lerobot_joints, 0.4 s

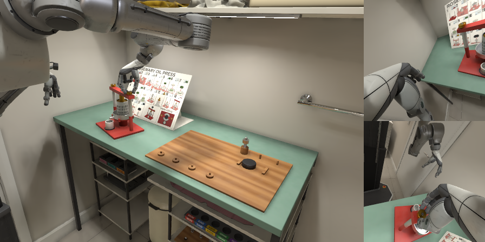R joints 69 45 -72 102 109 -61 -55, 560 -46 1065, 0 -1 -100, -44 90 0, 19, tips 16 34 134, 25 70 135, 7 68 134, -11 44 69. L joints -6 13 -36 144 -31 -114 55, 371 238 1031, 0 0 -100, -82 -57 0, 104, tips 9 10 133, 25 -112 135, 6 -113 135, -11 -113 131. Torso joints 903. Base. Camera -315 -719 1370, 84 38 -38, 43 -90 3
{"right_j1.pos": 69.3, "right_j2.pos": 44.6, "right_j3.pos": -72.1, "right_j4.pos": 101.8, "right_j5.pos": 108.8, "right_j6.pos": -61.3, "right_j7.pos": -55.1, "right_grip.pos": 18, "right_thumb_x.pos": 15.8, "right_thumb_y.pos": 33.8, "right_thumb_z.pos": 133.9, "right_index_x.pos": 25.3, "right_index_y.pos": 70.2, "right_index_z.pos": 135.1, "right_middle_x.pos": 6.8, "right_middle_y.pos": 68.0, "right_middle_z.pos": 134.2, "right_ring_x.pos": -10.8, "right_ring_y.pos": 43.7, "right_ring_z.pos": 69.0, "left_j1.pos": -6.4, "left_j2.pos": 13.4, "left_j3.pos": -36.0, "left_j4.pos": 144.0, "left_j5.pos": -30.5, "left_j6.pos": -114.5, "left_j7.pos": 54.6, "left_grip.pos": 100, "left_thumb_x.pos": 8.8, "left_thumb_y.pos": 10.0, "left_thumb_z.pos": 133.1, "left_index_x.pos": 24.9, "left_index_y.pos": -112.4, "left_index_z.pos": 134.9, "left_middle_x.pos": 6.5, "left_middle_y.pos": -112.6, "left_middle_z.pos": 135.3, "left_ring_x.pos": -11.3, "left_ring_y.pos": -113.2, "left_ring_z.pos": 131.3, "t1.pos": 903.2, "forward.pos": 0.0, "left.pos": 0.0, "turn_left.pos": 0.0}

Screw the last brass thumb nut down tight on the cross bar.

{"right_j1.pos": 60.1, "right_j2.pos": 50.6, "right_j3.pos": -72.9, "right_j4.pos": 119.2, "right_j5.pos": 63.8, "right_j6.pos": -48.2, "right_j7.pos": 12.6, "right_grip.pos": 3, "right_thumb_x.pos": 17.1, "right_thumb_y.pos": 50.5, "right_thumb_z.pos": 128.3, "right_index_x.pos": 24.4, "right_index_y.pos": 60.8, "right_index_z.pos": 132.2, "right_middle_x.pos": 6.8, "right_middle_y.pos": 61.0, "right_middle_z.pos": 131.2, "right_ring_x.pos": -10.8, "right_ring_y.pos": 43.9, "right_ring_z.pos": 64.5, "left_j1.pos": -6.4, "left_j2.pos": 13.4, "left_j3.pos": -35.9, "left_j4.pos": 143.8, "left_j5.pos": -30.4, "left_j6.pos": -114.4, "left_j7.pos": 54.6, "left_grip.pos": 100, "left_thumb_x.pos": 8.8, "left_thumb_y.pos": 10.0, "left_thumb_z.pos": 133.1, "left_index_x.pos": 24.9, "left_index_y.pos": -112.4, "left_index_z.pos": 134.9, "left_middle_x.pos": 6.5, "left_middle_y.pos": -112.6, "left_middle_z.pos": 135.3, "left_ring_x.pos": -11.3, "left_ring_y.pos": -113.2, "left_ring_z.pos": 131.3, "t1.pos": 903.5, "forward.pos": 0.0, "left.pos": 0.0, "turn_left.pos": 0.0}
